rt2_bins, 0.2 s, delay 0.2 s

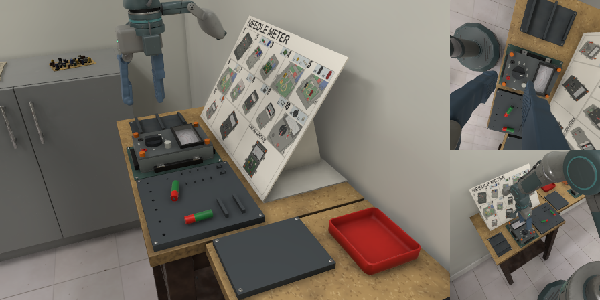R 558 -62 139, 1 0 -100, 98 -22 1, 50. Base. Camera 282 -766 431, 46 73 -50, 84 -55 -3

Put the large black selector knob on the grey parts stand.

0 128 128 114 128 128 128 113 128 128 128
